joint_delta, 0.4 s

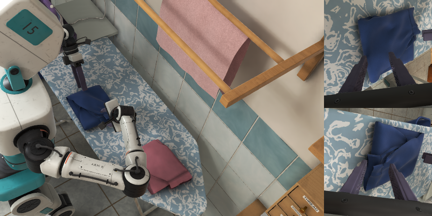R joints 88 47 -100 117 98 -49 63, 385 -34 58, -2 56 -83, -2 83 56, 52. L joints 82 73 -94 124 -74 56 43, 362 170 60, 1 -56 -83, 2 -83 56, 51. Torso joints 372. Base. Camera -20 -817 1361, 40 44 -80, 84 -52 14

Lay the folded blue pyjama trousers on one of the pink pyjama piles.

R494498497497494506499508 L498497490497493492499500 T502 B500500500
